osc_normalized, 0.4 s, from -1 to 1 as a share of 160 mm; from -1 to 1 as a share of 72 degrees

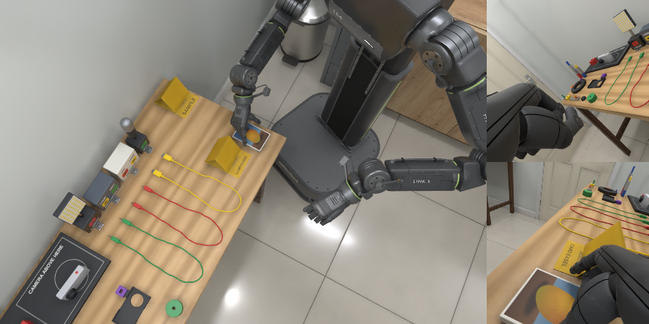R 401 -72 29, -14 44 -89, 94 34 2, 60, tips 12 -11 103, 13 87 105, 5 36 62, -9 34 56, -18 33 50. L 487 278 233, 37 -5 -93, -92 13 -37, 0, tips 29 -54 86, 17 -35 53, 4 -34 54, -8 -31 50, -19 -31 46. Base. Camera 781 357 1345, -21 -26 -94, -78 63 0

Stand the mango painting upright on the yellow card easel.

[-0.003, -0.005, -0.042, 0.000, 0.000, 0.000, -0.49, 0.000, 0.000, 0.000, 0.000, 0.000, 0.000, 0.000, 0.000, 0.000, 0.000, 0.000, 0.000, 0.000, 0.000, 0.000, 0.000, 0.000, 0.000, 0.000, 0.000, 0.000, 1.00, 0.000, 0.000, 0.000, 0.000, 0.000, 0.000, 0.000, 0.000, 0.000, 0.000, 0.000, 0.000, 0.000, 0.000, 0.000, 0.000, 0.000, 0.000]
